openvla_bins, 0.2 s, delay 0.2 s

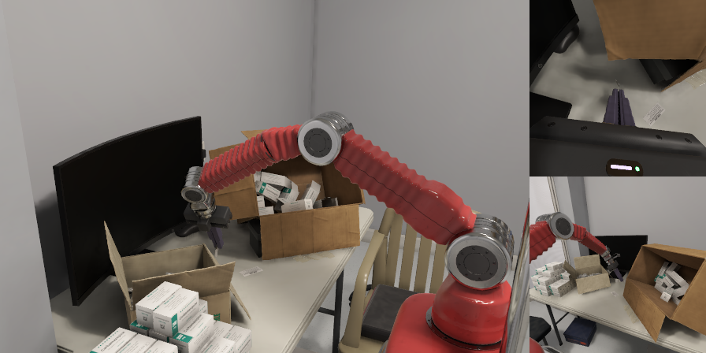R -143 207 1514, 15 67 72, 95 9 -28, 2. Camera 1490, 0 -95 -32

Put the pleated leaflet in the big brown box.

127 120 121 128 128 128 0
